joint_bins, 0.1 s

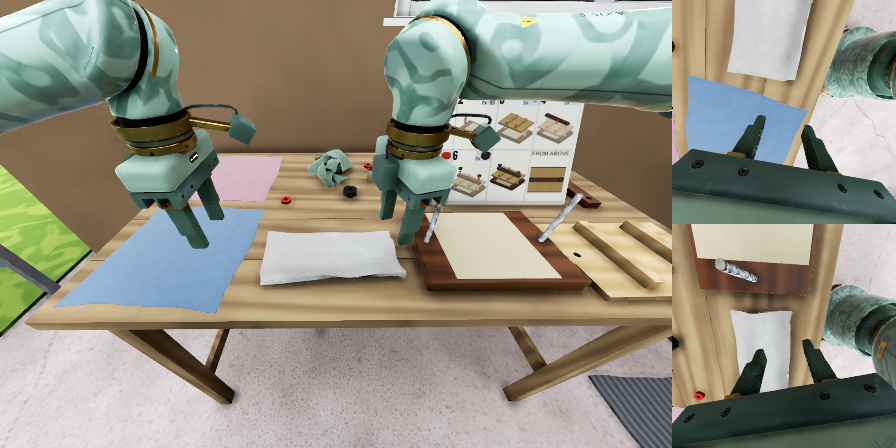R joints 138 30 -100 104 -99 108 -67, 506 -111 127, 0 0 -100, -97 -24 0, 51. L joints 125 41 -82 108 155 -130 25, 504 174 138, -1 0 -100, -100 2 1, 51. Torso joints 143. Base. Head -3 41. Camera 247 -4 360, 75 -4 -66, -5 -100 0

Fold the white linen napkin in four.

124 129 128 131 125 125 140 119 123 121 127 128 120 133 130 119 128 128 128 128 128 128
